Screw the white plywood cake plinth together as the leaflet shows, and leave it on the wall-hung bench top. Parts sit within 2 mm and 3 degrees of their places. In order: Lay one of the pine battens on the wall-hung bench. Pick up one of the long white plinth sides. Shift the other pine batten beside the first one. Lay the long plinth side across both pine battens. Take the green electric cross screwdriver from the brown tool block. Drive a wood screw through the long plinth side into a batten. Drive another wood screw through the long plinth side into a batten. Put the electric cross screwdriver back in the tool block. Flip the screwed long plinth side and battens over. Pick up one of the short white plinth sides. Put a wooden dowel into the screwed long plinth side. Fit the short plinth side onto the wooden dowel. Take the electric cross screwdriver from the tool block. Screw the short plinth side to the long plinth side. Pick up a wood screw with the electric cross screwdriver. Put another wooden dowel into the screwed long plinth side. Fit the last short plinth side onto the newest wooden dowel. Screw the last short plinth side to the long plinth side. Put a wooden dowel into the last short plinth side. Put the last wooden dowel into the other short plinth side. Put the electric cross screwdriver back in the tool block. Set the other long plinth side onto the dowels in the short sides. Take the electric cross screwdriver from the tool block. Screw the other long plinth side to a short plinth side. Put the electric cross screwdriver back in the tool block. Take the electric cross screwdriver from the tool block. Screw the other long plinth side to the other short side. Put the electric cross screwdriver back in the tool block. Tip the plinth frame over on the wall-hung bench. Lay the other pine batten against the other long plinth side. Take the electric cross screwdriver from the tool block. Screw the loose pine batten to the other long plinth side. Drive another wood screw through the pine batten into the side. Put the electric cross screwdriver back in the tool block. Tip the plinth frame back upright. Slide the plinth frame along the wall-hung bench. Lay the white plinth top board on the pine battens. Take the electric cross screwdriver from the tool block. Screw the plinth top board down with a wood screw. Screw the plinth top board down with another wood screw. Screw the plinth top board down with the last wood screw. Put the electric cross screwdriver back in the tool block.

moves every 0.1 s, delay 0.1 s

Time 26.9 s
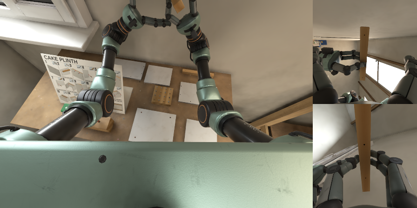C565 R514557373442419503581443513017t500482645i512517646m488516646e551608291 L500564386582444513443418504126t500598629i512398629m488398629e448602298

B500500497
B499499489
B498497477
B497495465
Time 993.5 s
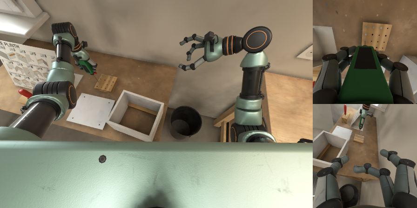C565 R527599352419552529513467594044t500453645i512544647m488483619e581617273 L401652379499600499599500484035t500527645i512474646m488475646e418594301

L500498498500481500500
L500499498500481500500
L499499499500481500500
L499499499500481500500
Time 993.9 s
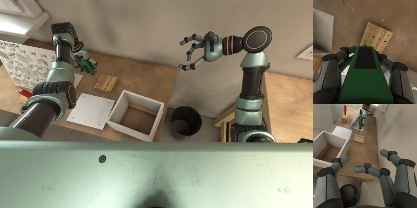C565 R527598352419552529513467594044t500453645i512544647m488483619e581617273 L401652379500600499600500509035t500527645i512475646m488475646e418594302

L499499498500480500500
L500500498500481500500
L500500498500481500500
L500499498500481500500
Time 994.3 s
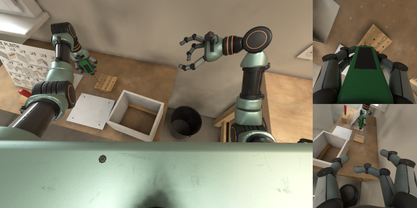C565 R527599353419552529513467594044t500453645i512544647m488483619e581617273 L401652379500600499593500537035t500527645i512474646m488475646e417594302

L499499498500481500500
L500500498500482500500
L500500498500488500500
hold
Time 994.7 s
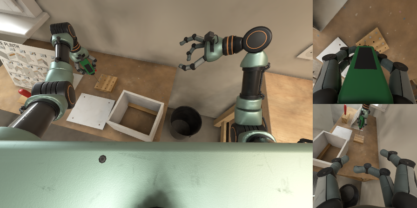C565 R527599353419552529513467594044t500453645i512544647m488483619e581617273 L401652379501600499580500560035t500527645i512474646m488475646e417594301

hold
L500496498
L500493499
L500487499
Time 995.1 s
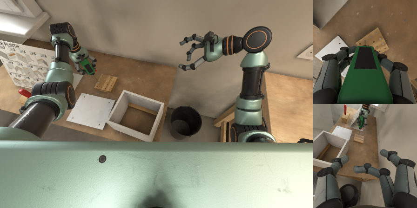C565 R527599352419552529513467594044t500453645i512544647m488483619e581617273 L401652379501600499579500562035t500527645i512475646m488475646e417594301

L501482499
L501481498500501500500
L501481499
L500483499
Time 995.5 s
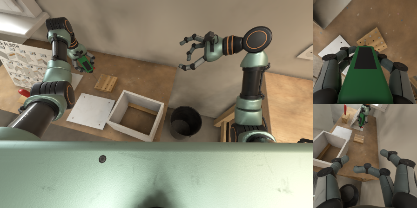C565 R527598352419552529513467594044t500453645i512544647m488483619e581617273 L401645379501600499579500561035t500527645i512474646m488475646e416594301

L500487499
L501490499
L501492499
hold
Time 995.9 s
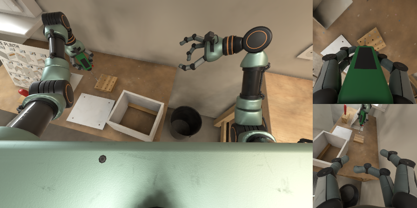C565 R528599352419552529513467594044t500453645i512544647m488483619e581617273 L401642379501600499579500561035t500527645i512474646m488475646e416593302

hold
hold
L503491495502500500500
L505484491505499500500
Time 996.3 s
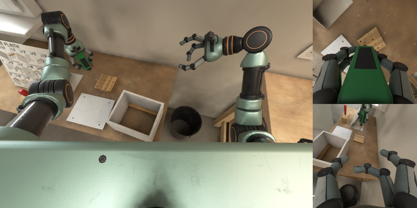C565 R527599352419552529513467594044t500453645i512544647m488483619e581617273 L401641379501600499579500561035t500527645i512474646m488475646e416593302

L507477486508499500500
L509471483510499499500
L511465480512498499500
L513462478514498499500
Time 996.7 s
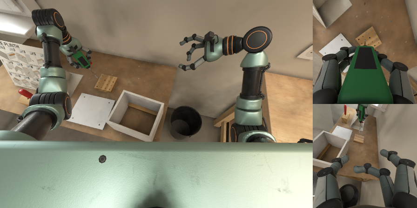C565 R527598352419552529512467594044t500453645i512544647m488483619e581617273 L404631374501599512578492562035t500527645i512474646m488475646e413600294

L513464478513499499500
L512467480512499499500
L510472483510499499500
L508477487508499499500
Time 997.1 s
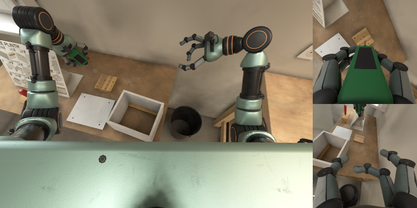C565 R528599353419552529512467594044t500453645i512544647m488483619e581617273 L409617366501595531577479560035t500527645i512474646m488475646e405606283

L505484491505499499500
L504488494503499500500
L502494496
hold
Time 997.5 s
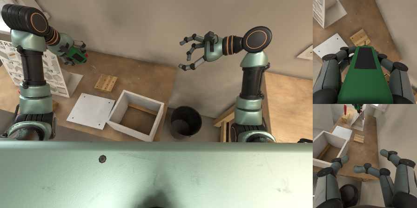C565 R528599353419552529513467594044t500453645i512544647m488483619e581617273 L411611363501593538576475560035t500527645i512474646m488475646e401606279

hold
hold
hold
hold
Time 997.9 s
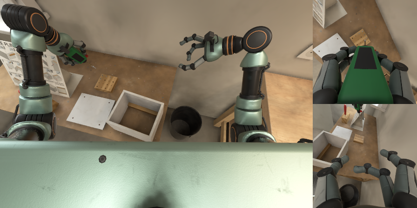C565 R527599353419552529513467594044t500453645i512544647m488483619e581617273 L411611363501593537576475560035t500527645i512474646m488475646e401606279

B500500502
B498499508
B497497517
B495496527
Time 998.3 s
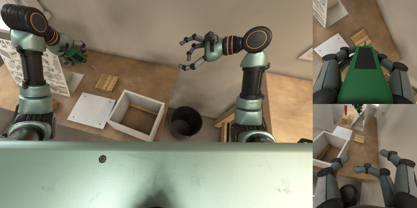C565 R527599352419552529513468594044t500453645i512544647m488483619e581617272 L411611363501593537576475560035t500527645i512474646m488475646e401606279

B494495537
B492494545
B491492554
B490491559
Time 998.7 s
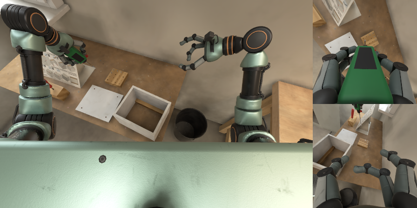C565 R528599352419552529513467594044t500453645i512544647m488483619e582617272 L411611363501593537576475560035t500527645i512474646m488475646e402606281

B489490566
B488489572
L501497498 B487489577
B486488581
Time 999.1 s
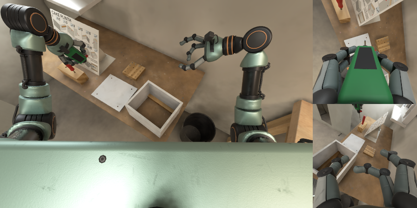C565 R527599352419552529513467594044t500453645i512544647m488483619e582617271 L411611363501593537576475560035t500527645i512474646m488475646e402606282

B486488581
B486488583
B487488584
B487487583
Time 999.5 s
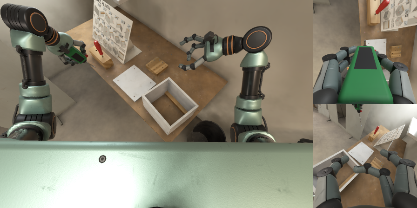C565 R528599353419552529512467594044t500453645i512544647m488483619e582617271 L411611363501593537576475560035t500527645i512474646m488475646e402606283

B487487581
B487489575
B488490573
B489490567
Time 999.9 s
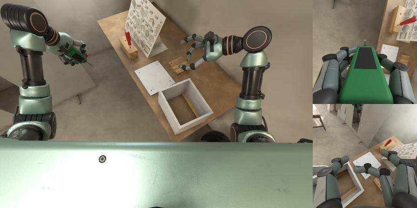C565 R527599353419552529512467594044t500453645i512544647m488483619e582617272 L411611363501593537576475560035t500527645i512474646m488475646e402606282

B490491561
B490492554
B492494545
B494495537
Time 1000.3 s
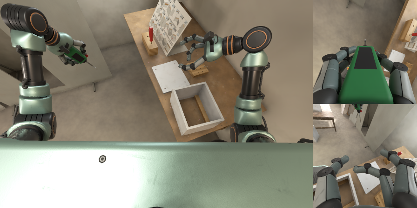C565 R527599353419552529512467594044t500453645i512544647m488483619e581617273 L411611363501593537576475560035t500527645i512474646m488475646e401606279

B496496528
B497497518
B498498509
hold
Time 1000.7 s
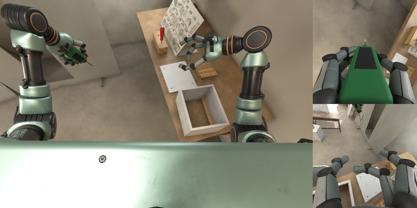C565 R528599353419552529513467594044t500453645i512544647m488483619e581617273 L411611363501593537576475560035t500527645i512474646m488475646e401606280

hold
hold
hold
R502502496500500499500 L505502494501502499500
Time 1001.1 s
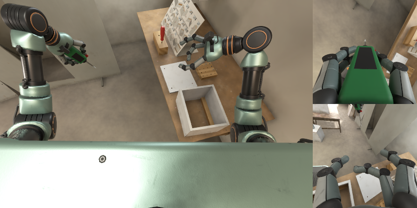C565 R527599353419552529513467594044t500453645i512544647m488483619e581617273 L411611363501593537576475560035t500527645i512474646m488475646e401606279

R504505493499500498500 L510508490503504497500
R506509490498500497500 L516514485506507495500
R507511488497500497500 L520518481507509493500
R508514486496499496500 L524523477508511492500
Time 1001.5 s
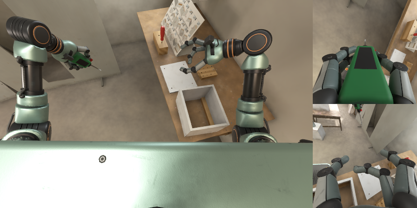C565 R529602350421555528512469594044t500453645i512544647m488483619e583618271 L416616359509590542579468552035t500527645i512474646m488475646e398608272

R509516485496499495500 L528527475509512491500
R509517485496499495500 L529527475510512490500
R510517485496500495500 L529527475510513490500
R510517484496500495500 L529528474510513490500
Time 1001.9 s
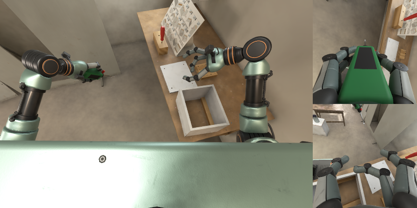C565 R533609344425562523509474596044t500453645i512544647m488483619e586619267 L428628350528582551581452533035t500527645i512474646m488475646e389608252

R510517484496499495500 L530528475510513490500
R510517485496499495500 L529528475510513490500
R510517485495499495500 L529529476510513490500
R509517484495499495500 L529529476509513490500
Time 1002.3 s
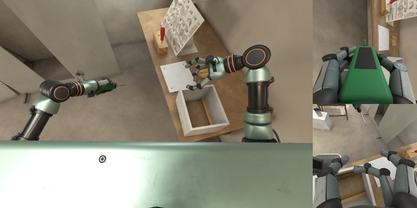C565 R537617338429568519506479598044t500453645i512544647m488483619e589619261 L441640340549568554577437510035t500527645i512474646m488475646e388608234

R509518484496499495500 L529529475509513490500
R510517485496498495500 L529529475510512491500
R510516485496498495500 L528527476510512491500
R510518485495499495500 L529528476510513491500
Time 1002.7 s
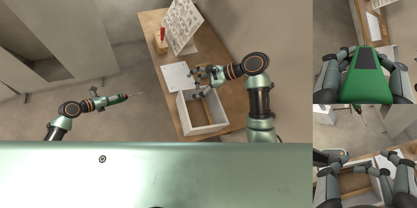C565 R541625332434574513503485599044t500453645i512544647m488483619e592619256 L454653330567553552568427487035t500527645i512474646m488475646e399614222

R509518485495499495500 L529529476510513491500
R509517485496499495500 L529529477510513491500
R509517485496498495500 L528528477510513491500
R509517484495498496500 L529528476510514491500
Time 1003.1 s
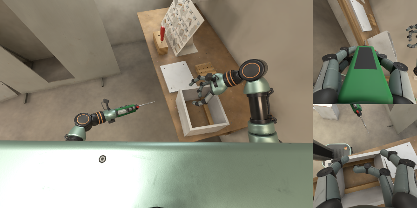C565 R545633326440580507500492600044t500453645i512544647m488483619e593620252 L467665320582535545552422465035t500527645i512474646m488475646e414620218

R508517485495498496500 L528528477509513492500
R508516486496499495500 L527527479509512492500
R508515486496499495500 L526526479509512492500
R507514487496498496500 L523523481508511493500
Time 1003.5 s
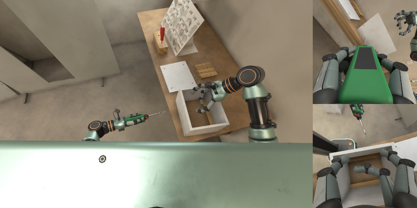C565 R548640320445583500498498600044t500453645i512544647m488483619e594620247 L479677310593518533534423446035t500527645i512474646m488475646e426625222

R507513489497498497500 L521520483507510494500
R505510490497499497500 L518518485506508495500
R504509491497499497500 L516515487505507496500
R503507493498499498500 L512511490504506497500
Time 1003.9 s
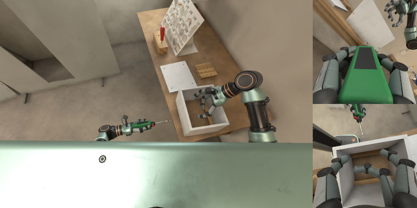C565 R551646315449586495496504600044t500453645i512544647m488483619e594620244 L488685303598506522519426435035t500527645i512474646m488475646e433627232

R503505494 L510509492503505498500
R502503495499500499500 L507506494502503499500
R501502496 L504504495502502499500
L501502497
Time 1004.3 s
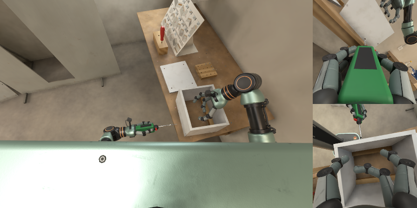C565 R552648313450587492495506600044t500453645i512544647m488483619e594620242 L492689300599501515511429430035t500527645i512474646m488475646e436628240

hold
hold
hold
L500499499
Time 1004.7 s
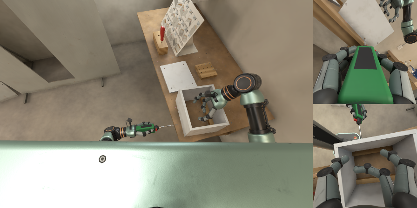C565 R552648313451587492495506600044t500453645i512544647m488483619e594620242 L492690300599501515511429430035t500527645i512474646m488475646e436628241

hold
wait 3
R499499500 L499499500
L498500500
R499499499
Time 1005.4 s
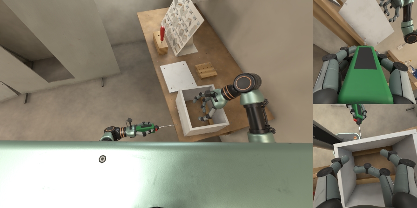C565 R552648314451587492495506600044t500453645i512544647m488483619e594620243 L492690300599501515511429430035t500527645i512474646m488475646e436628241

hold
hold
R499504499
R499510499
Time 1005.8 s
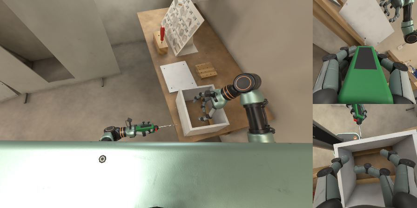C565 R552648313451587493495506600044t500453645i512544647m488483619e593620243 L492690300599501515511429430035t500527645i512474646m488475646e436628241

R500517499
R500522499
R500527499
R499529499
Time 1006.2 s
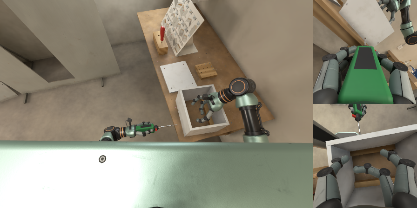C565 R552657313450586492495506600044t500453645i512544647m488483619e591622241 L492690300599501515511429430035t500527645i512474646m488475646e436628241

R500530499
R500530499
R500531499
R499531499
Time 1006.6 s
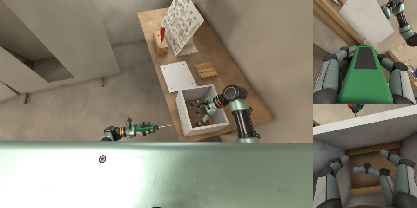C565 R552670313450586492495506600044t500453645i512544647m488483619e586624239 L492690300599501515511429430035t500527645i512474646m488475646e436628241

R500529499
R500527499
R500523499
R499520499
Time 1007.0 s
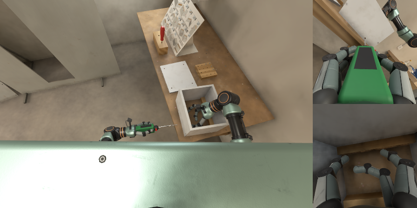C565 R552683313450586492495506600044t500453645i512544647m488483619e581625239 L492690300599501515511429430035t500527645i512474646m488475646e436628241

R498515499
R497511499
R496506499
R495502498
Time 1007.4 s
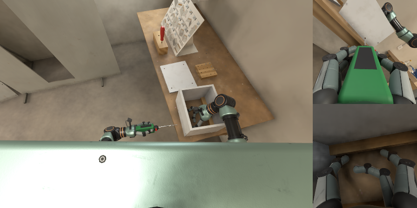C565 R551689313450586492495506600044t500453645i512544647m488483619e579626239 L492690300599501515511429430035t500527645i512474646m488475646e436628241

hold
hold
hold
hold
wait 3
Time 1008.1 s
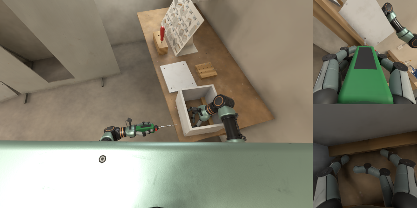C565 R550690313451587493495506600043t500453645i512544647m488483619e577626239 L492690300599501515511429430035t500527645i512474646m488475646e436628241

hold
L502498499
L505498500
L507499501
L507499501
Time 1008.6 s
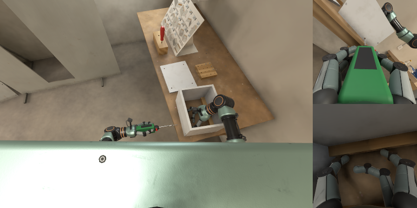C565 R550690313451587493495506600043t500453645i512544647m488483619e577626239 L493690300599501515511429430035t500527645i512474646m488475646e437628241

L506498500
L504498500
hold
hold
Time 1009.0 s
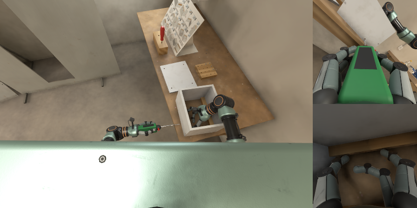C565 R550690313451587493495506600043t500453645i512544647m488483619e577626239 L495690301599501515511429430035t500527645i512474646m488475646e438628241

hold
hold
hold
L500499499500501500500
L501499500
